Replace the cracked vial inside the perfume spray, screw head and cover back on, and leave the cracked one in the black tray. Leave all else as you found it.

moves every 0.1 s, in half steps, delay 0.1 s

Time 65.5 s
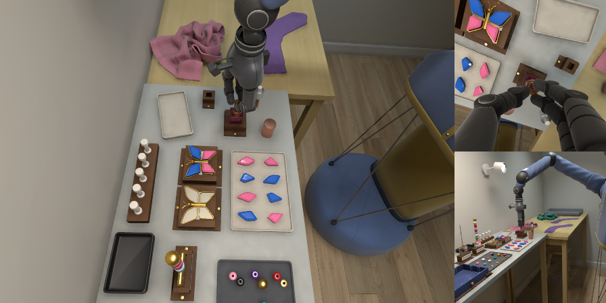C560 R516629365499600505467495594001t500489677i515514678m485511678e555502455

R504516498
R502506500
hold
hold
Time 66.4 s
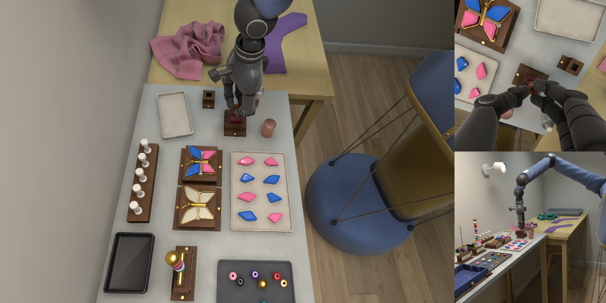C560 R516632365498600505465495594003t500488677i515514679m485512679e553504455

R504478500t500496499i500504499m500504499e508486501
R508460505t500501500i500499500m500499500
R528458526t500492500i500507500m500507500
R548474550498502500500t500485500i500514500m500515500
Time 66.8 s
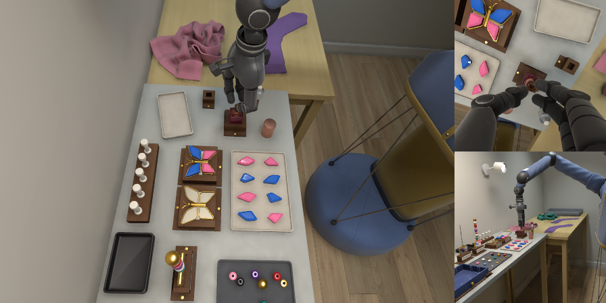C560 R517627366498600505465495593007t500486677i515516678m485514678e555501455

R559486565i500512500
R561494565498502498500i500507500
R550498550500502498500
R533498533500502498500m500501500e515502537
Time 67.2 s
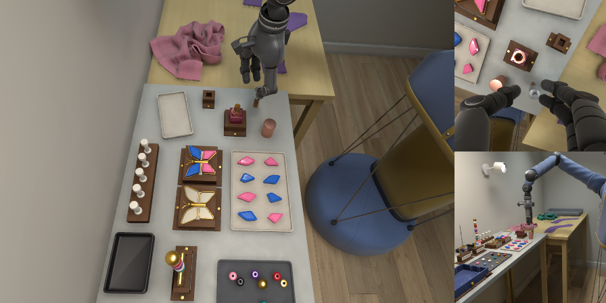C560 R529625379498600503466497594035t500471677i515528678m485528678e561500471

R517498513
R508498503
hold
hold
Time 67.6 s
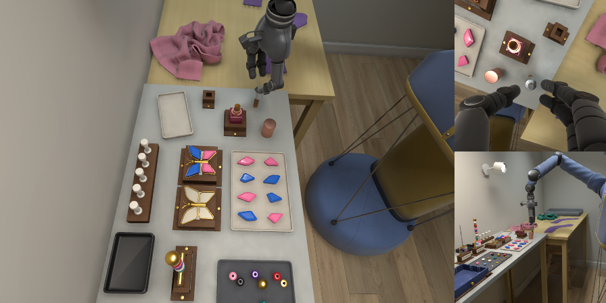C560 R532625382499600503467497594036t500470677i515529678m485529678e563500476

R502512498
R502528498
R502536498t500504499i500497499m500497499
R502534498t500503500i500497500m500497500
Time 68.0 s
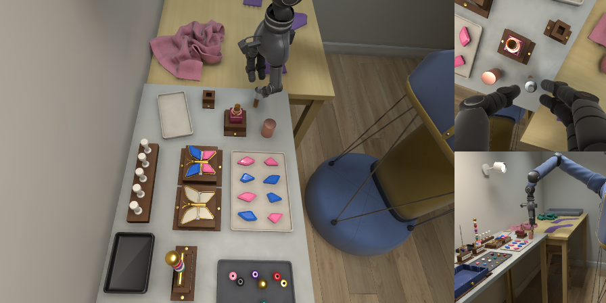C560 R532630382499600503467497594035t500471676i515528678m485528678e561503475

R502530498t500505500i500495500m500495500
R504526498t500504500
R502514498t500505500i500496500m500496500
Rt500504500i500495500m500495500
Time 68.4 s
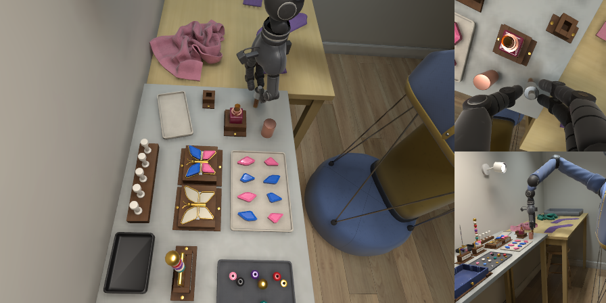C560 R532636382499600503467497594024t500477676i515523678m485523678e559506475

Rt500504500
Rt500504500i500495500m500495500
Rt500499500i500495500m500501500
Rt500501500i500499500m500499500
